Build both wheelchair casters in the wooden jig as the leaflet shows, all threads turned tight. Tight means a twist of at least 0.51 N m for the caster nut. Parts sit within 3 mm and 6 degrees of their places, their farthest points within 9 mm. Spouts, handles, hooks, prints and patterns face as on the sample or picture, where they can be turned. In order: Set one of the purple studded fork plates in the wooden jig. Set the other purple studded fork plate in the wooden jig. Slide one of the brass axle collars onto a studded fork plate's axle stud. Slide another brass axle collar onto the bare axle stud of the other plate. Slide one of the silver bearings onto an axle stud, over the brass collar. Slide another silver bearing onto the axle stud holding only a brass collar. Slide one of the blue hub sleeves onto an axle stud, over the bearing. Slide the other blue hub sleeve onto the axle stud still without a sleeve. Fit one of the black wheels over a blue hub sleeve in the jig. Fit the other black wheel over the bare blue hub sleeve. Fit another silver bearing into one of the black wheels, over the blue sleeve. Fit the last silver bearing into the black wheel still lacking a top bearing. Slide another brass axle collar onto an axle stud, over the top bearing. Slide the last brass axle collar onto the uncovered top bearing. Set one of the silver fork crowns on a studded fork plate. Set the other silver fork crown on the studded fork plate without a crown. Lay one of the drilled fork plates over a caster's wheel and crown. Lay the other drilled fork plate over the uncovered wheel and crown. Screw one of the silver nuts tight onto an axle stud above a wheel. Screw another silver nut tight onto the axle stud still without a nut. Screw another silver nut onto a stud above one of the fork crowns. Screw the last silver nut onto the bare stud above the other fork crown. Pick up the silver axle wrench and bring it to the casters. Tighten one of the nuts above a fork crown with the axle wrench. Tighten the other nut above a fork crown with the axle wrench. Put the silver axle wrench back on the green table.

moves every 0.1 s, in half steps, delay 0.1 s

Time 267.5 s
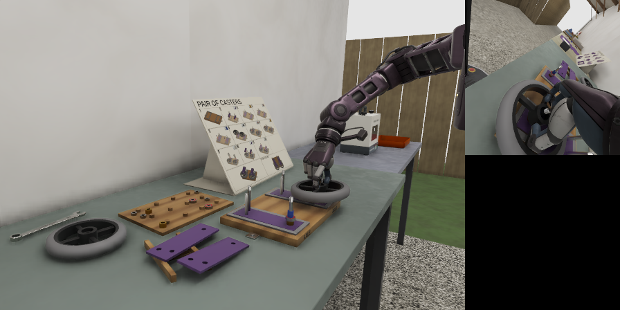C512 R561561441500600500441500419030t513509591i513568592m505537555r491535549l482534544e625484481

Rt500510499i502490497m500500501r500500501l501500501
Rt500501500i500502500m500500503r500500502l500500502
Rt500497500i499506501
R502500496m500500504r500500502l500500501
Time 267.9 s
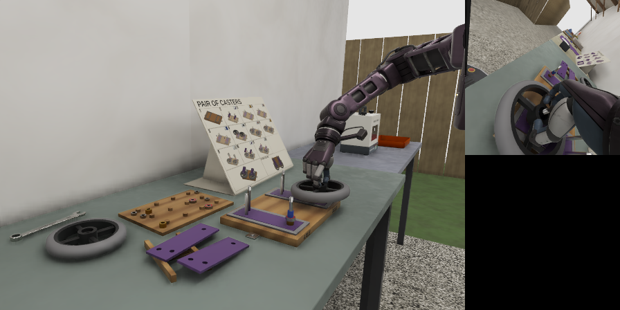C512 R560561441500600500441500419024t513514590i514565591m505536559r492534554l482533549e625483481

R502498496500502498500m500500504r500500501l500500501
R500498498500508498500m500501504
R500496498500516498500m500501504
R500498498502524498500t499499500
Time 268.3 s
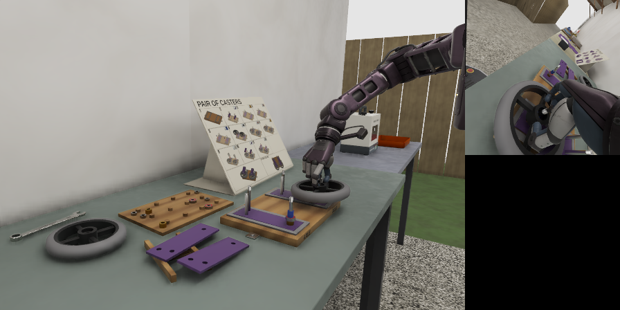C512 R560561441501600500438500422028t513511590i513567591m505536563r492534555l482533550e625483481

R500498498502532498500
R498498500502536498500e514498501
R498498500502536496500m500500499
R498500498502536496500m500500498
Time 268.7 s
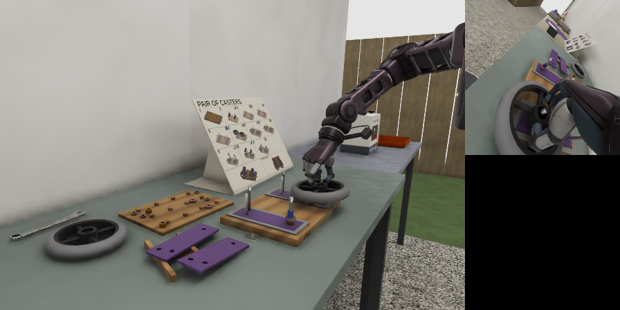C512 R560560442503600500420503440029t513511590i513567591m505537565r492534555l482533550e628482481

R498500498500536496500
R498500500500536496500
R498500500500536496500
R498500500500536498500
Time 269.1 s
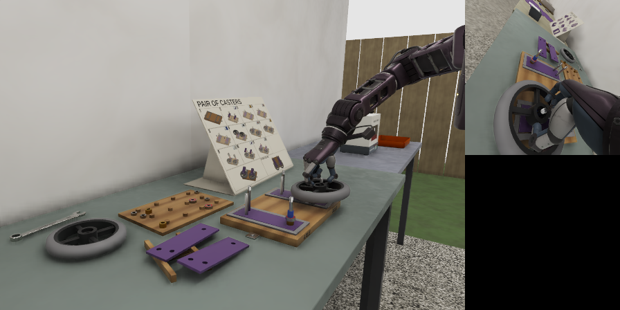C512 R560560442506600499408505462029t513511591i513567591m505537563r492534555l482533550e630485481

R498500500500534498500
R498502500500528498500
R498506498500522498500
R498512498
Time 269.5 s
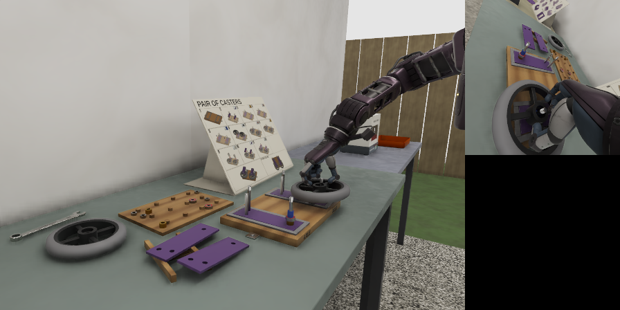C512 R560561442507600497402506482029t513511591i513567591m505537563r492534555l482533550e632489480

R500516498500504500500
R500514498
R500512498
hold
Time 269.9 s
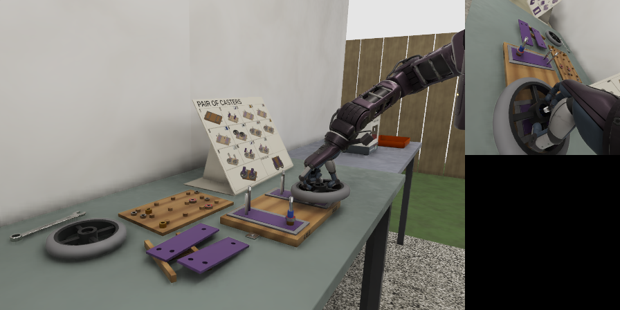C512 R560563442507600497402506484029t513511591i513567591m505537563r492534555l482533550e632491480

R500504498
hold
hold
hold
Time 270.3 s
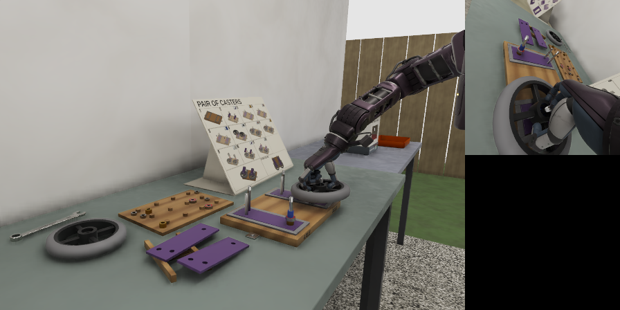C512 R560564442507600497402506484029t513511591i513567591m505537563r492534555l482533550e631491480

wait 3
R500502500m500499500
hold
hold
Rt500502500i500497500
Rt501505500i501495500
hold
Rt501504500i501495500m500501500
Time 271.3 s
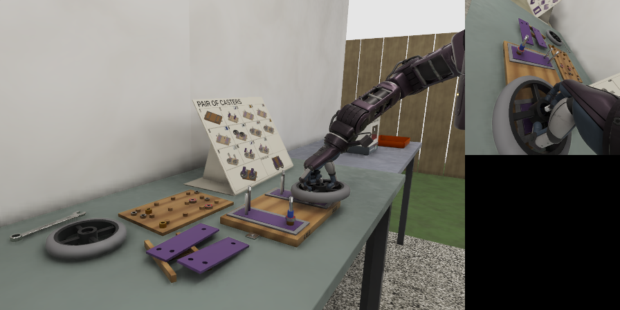C512 R560564442507600497402506484024t513513591i513564591m505536562r492534555l482533550e631491480

Ri500495500
Rt500502500i500495500
Rt500498500i500499500
Rt500502499i501496498m500500499r500500499l500500499
Rt500506498i501493497m500500497r500500497l501500498
Rt500508498i501491497
Rt501508498i502490497m500500497l501500498
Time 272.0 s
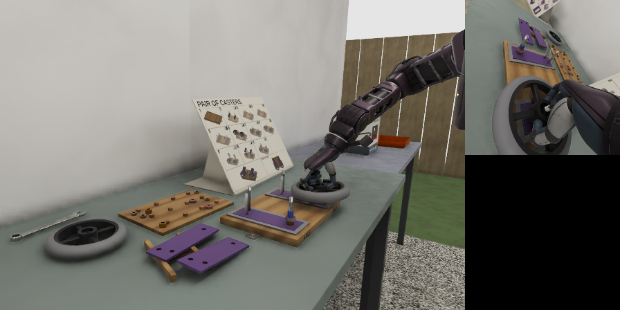C512 R560565442507600497402506484019t513517590i514559591m505537559r492534553l482533548e631491480

Rt501506499i501492498m500500497r500500498l501500498
Rt501504500i501494499r500500498
Rt501505499i501493498m500500497r500500498l500500498
R500500496t500506499i501492498r500500498l500500498
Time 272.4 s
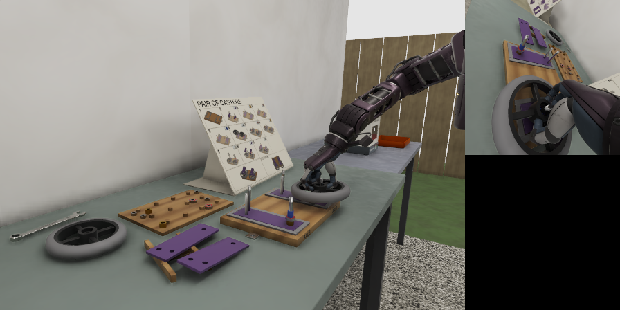C512 R560564443507600497402506484018t514517591i514560591m505537556r492534551l483533546e631491480

Rt500507498i501491497m500500498r500500498
Rt501508498i502490497m500500498r500500498l500500498
Rt501508497m500501498r500501498
Rl500501499
R502500498l500501499
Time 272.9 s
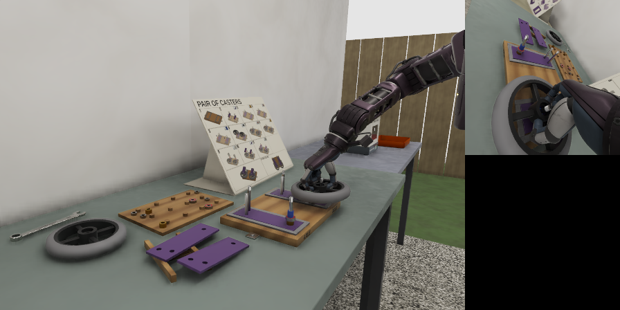C512 R560564442507600497402506484018t513517591i514559591m505538553r492534548l482533544e631491480

hold
R504500498r499501499l500501499
R506502497500502502500
R506502497500502504500
R506502495501500506500
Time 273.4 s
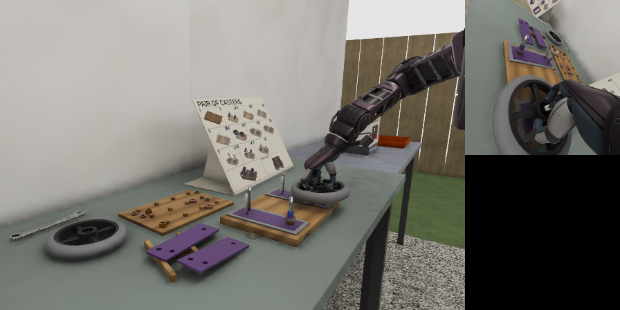C512 R560564442506600497401506484018t513518590i514560592m505538553r491535547l482534543e632492480

R506502495501500508500
R506504495501500508500
R504504498501500506500
R502506498
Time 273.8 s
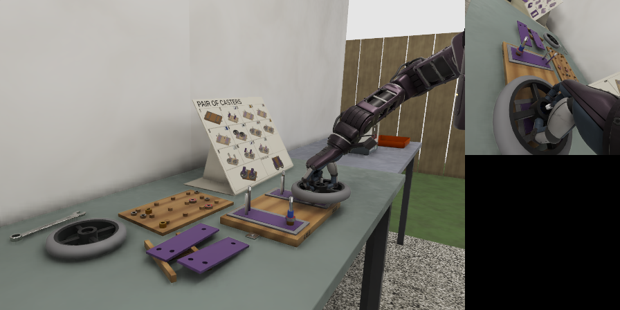C512 R560565442501600497401500484018t513518590i514561592m505538553r491535547l482535543e635493479

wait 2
R502502498
R502500498
R502498498
R502496498
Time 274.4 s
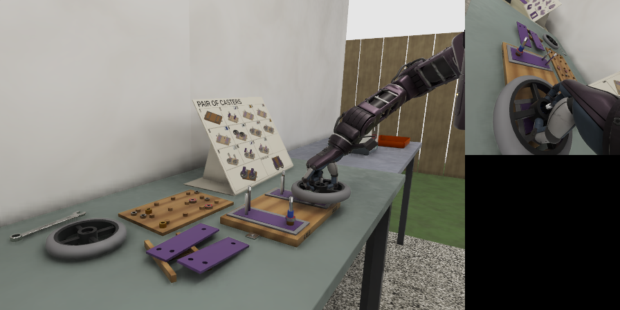C512 R560565442500600497401500484018t513518590i514561592m505538553r491535547l482535543e635493479

R504496496502500502500
R504498496502500504500
hold
hold
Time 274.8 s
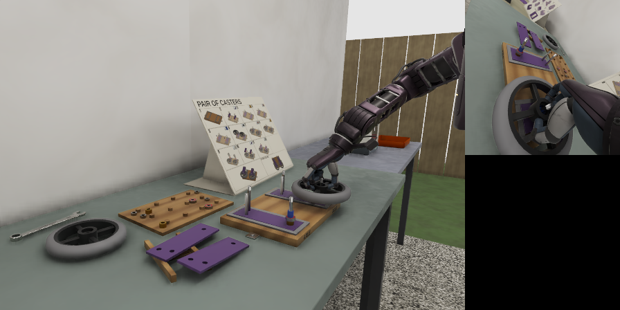C512 R560564442499600498401499484018t513518590i514560592m505538553r491535547l482535543e636493479

R504498498498500500500
R504498498496500500500
R504498496496500498500
R504498496496500498500t502506499i501489496r500501499
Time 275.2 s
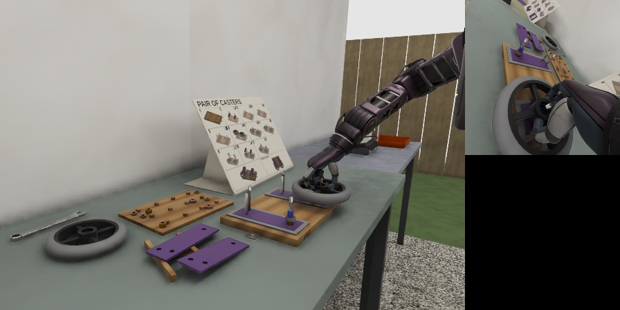C512 R560564442498600497401498484018t513518590i514561592m505538553r491535547l482535543e637493479

R504500496
R504504498
R504506498
R504508498
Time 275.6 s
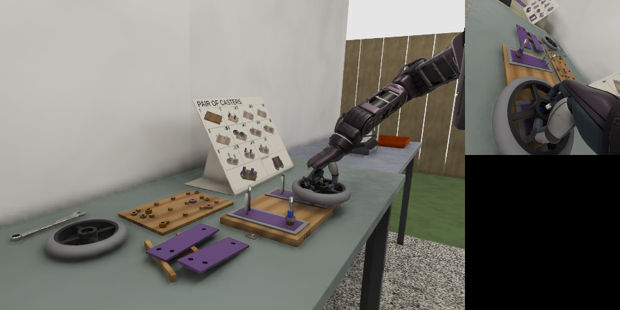C512 R560564442499600495401498484018t513518591i514560592m505538553r491536547l482535543e636493479

hold
hold
R506502497
R504498498
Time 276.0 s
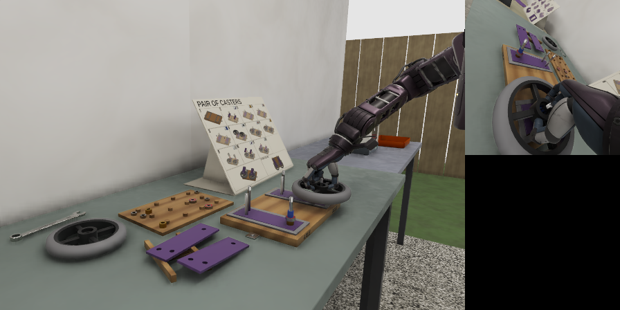C512 R560564442499600495401498484018t513518590i514560591m505538553r491536547l482535543e636493479

R504496498
R504494498
hold
hold
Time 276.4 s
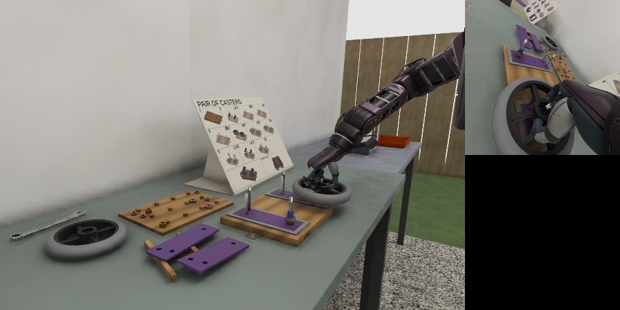C512 R561564442499600495401498484018t514518591i514560592m505538553r491536547l482535543e637493479

hold
R500496496496500498500
R500498498491500495500e490486503
R498498498490500495500
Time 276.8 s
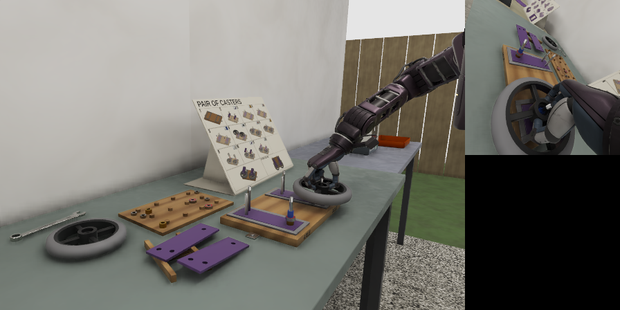C512 R561564442500600494401499484018t514518591i514560592m505538553r491536547l482535543e637492479

R498498498491500495500
R500500498t501508497i502489496
R500502498498500498500t501507498i502491497
R500504498t500503499i501494498
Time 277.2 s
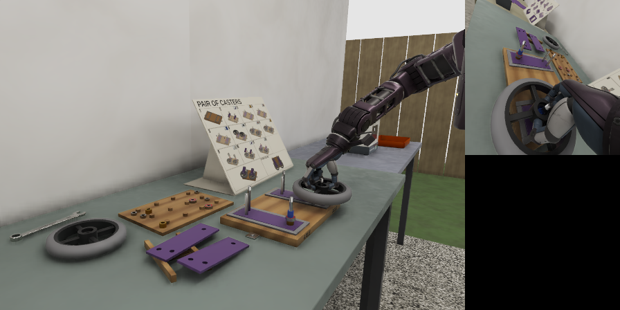C512 R561564442503599488401501484019t514517591i514559592m505538553r491536547l482535543e635490480

hold
Rt500504498i501493497
Rt500505498i501492497
Rt501506498
Rt501507498i502490497
Rt501508497i502489496
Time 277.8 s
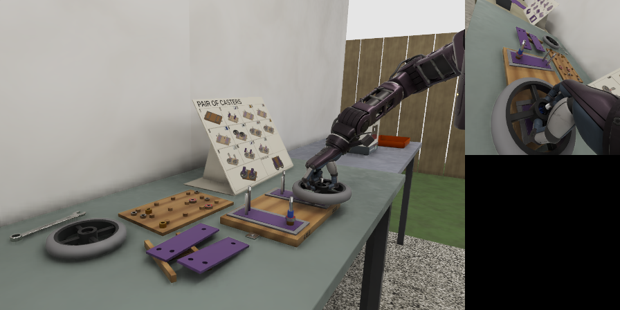C512 R561565442504599487401501484019t514517591i514560591m505538553r491536547l482535543e634490480

R502502498
R500504498498500500500
R500504498494500501500t501508498
R500506498
hold
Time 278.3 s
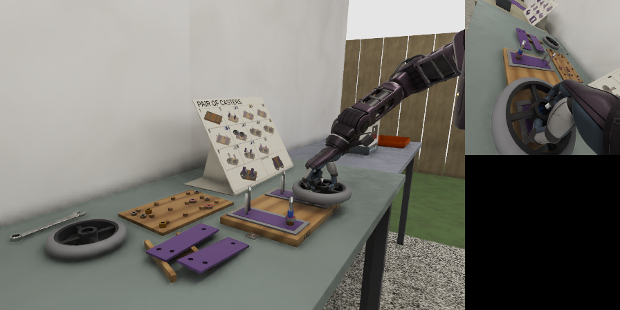C512 R561565442503599485401501484019t514517591i514560591m505538553r491536547l482535543e634490480

R500508498498500498500
hold
hold
hold
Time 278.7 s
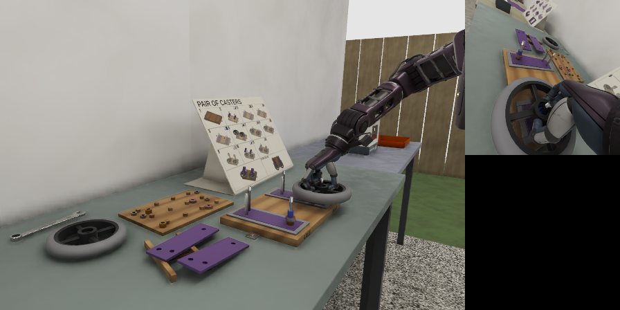C512 R560565442503599484401501484019t514517591i514559591m505538553r491536547l482535543e634490480

Rt500504499i501495499
Rt499500500i500499500
Rt500498500i500502500
Rt499495500i499504500
Ri499504500
Rt500497500
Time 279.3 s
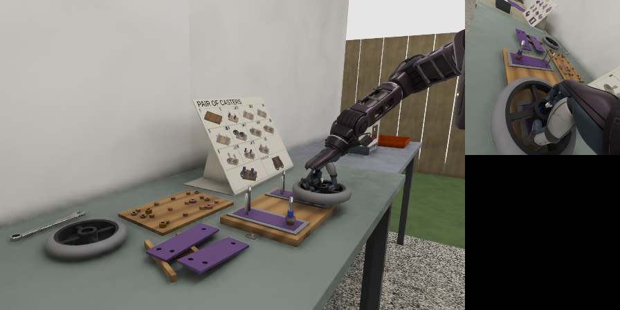C512 R560565442503599484401501484023t514514591i514562591m505538552r491536547l482535543e634490480

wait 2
R502502498
R502500498
R502496498m500500501
R502488496
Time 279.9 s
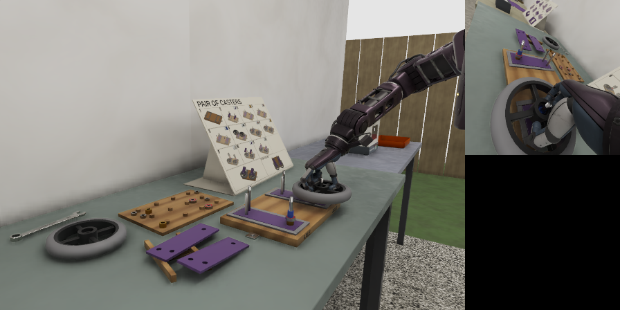C512 R560565442504599484401501484026t514512591i513564591m505538553r491536547l482535543e634490480

R500482496
R498478498t500501500i500501500m500499504r500499503l500500502
R500482498t499501500m500500505l500499503
R500490498m500500505r500498506l501498505
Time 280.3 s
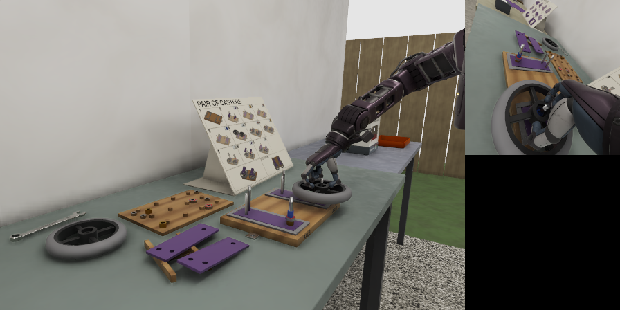C512 R561562442504599484401501484026t514512591i513564591m505538554r491536547l482535543e635488480

Rm500500505r500499503l500499503
Rm500499504
Rm500499503r500500502l500500501
R500500496504496502500
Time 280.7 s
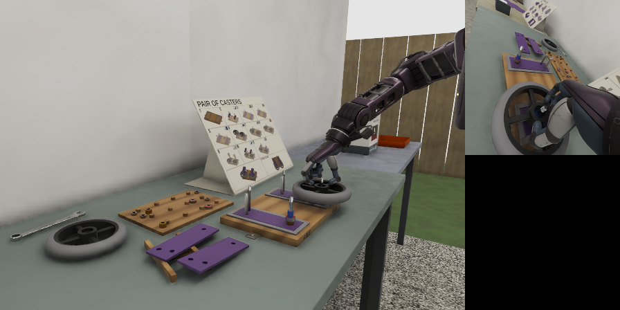C512 R561561442504599484401501484025t513513591i513565591m505537561r491534552l482533547e635488480

R497498494519472506500m500500501l501500501
R497498492531448511500r500500502l501500501
R497500492523438510500l500500501e464464505
R499502494510442505500l500500501e450446504
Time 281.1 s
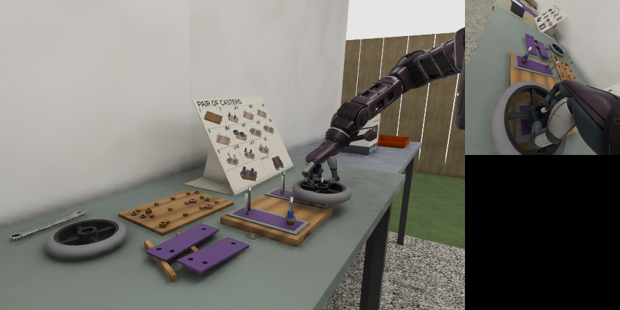C512 R560561442501600496406500466025t513513591i513565591m505537562r491534554l482533548e633486481

R500502500504446502500r500500501l500500501e452450502
R498504502502446500500e476490500
R498504500500446500500
R499504494498460500500
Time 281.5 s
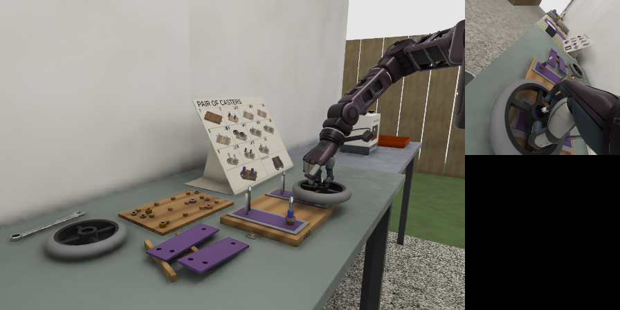C512 R560561442500600501426501432025t513513591i513565591m505537562r492534555l482533549e625479481

R499504494498480500500
hold
hold
R502500498
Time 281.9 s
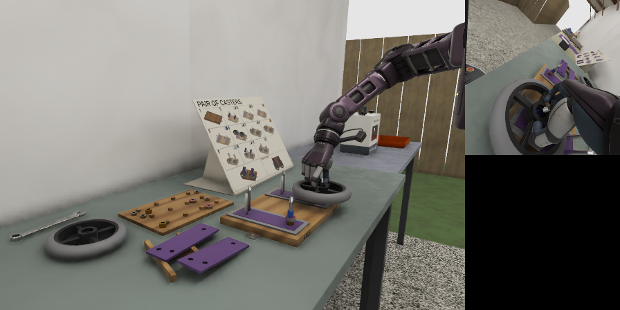C512 R560562442500600500440500420025t513513591i513565591m505537562r492534555l482533550e624482481

hold
hold
Rt501505500i501495501
R500500498
Ri500495500
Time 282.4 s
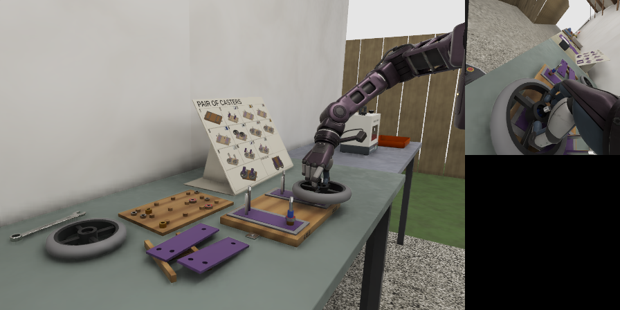C512 R560563442500600500440500420024t513514591i514564591m505537562r492534555l482533550e624482481

Rt500497500i500497500
Rt500500499i500497498
Rt500505499i501494498m500500497r500500498l501500498
R500500498t500509498i501492497
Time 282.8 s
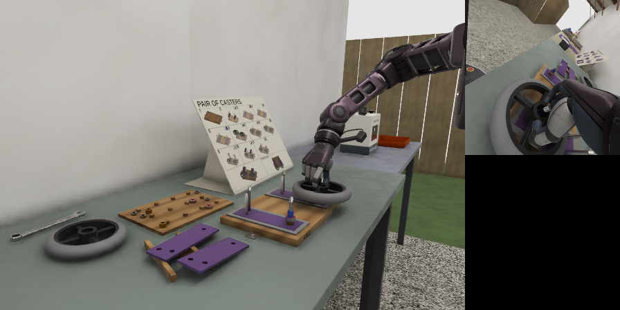C512 R560563442500600500440500420021t514514591i514560592m505537562r492534555l482533550e624483481

Ri501493498r500500497
Rt501509498i501492498m500500497l501500498
R500500496t501506499i501495499r500500498
R500502496t501504499i501496499m500500497r500500498l500500498
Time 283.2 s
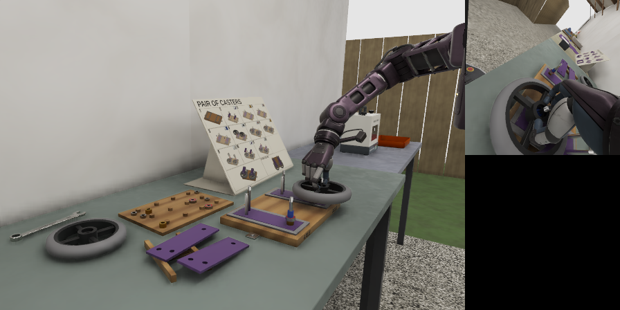C512 R560563442500600500440500420018t513517590i514559591m505537558r492534553l483533547e624483481

R500504498i501495499m500500497r500500498l500500498
R500506498t501505498i501494498r500500498
R500510496t500506499i501493498m500500498r500500498l500501498
R502512496t500507498i501492497m500500498r500500498
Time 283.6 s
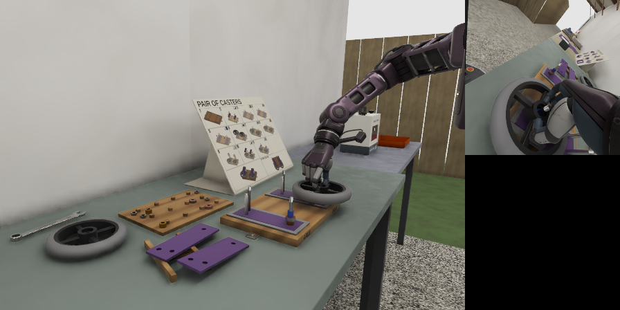C512 R560563442500600500440500420018t514517590i514560591m505537555r492534550l482533545e624483481

R502516496i501491497r500501498
R502520498t500508498m500501498l500501499
R502524498t501508499r500501499
R502528496r500501499
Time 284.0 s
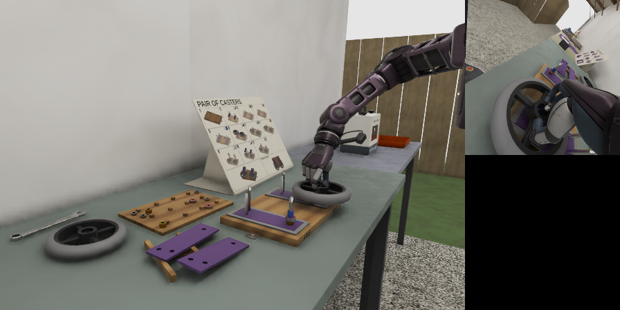C512 R560564442499600500440499420018t513518589i514560590m505538553r492534548l482534543e624484481

R502528496
R502526498
R502526498
hold
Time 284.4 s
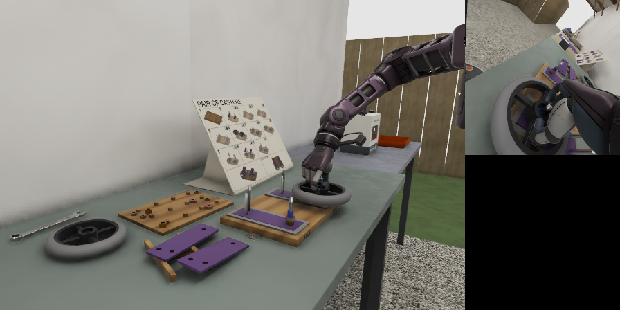C512 R560565442499600500440499420018t513518588i514560589m505538552r492535548l482535543e623484481

hold
R502524498
R502516498
R502508498
R502500498
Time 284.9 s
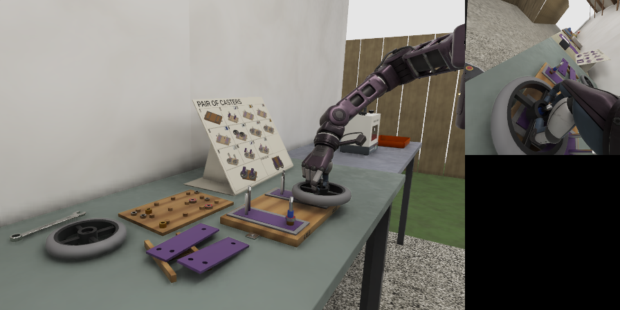C512 R560565442499600500440500420018t513518589i514560590m505538552r492535548l482535543e623484481

R502496498
hold
hold
Rt501506498r500501499
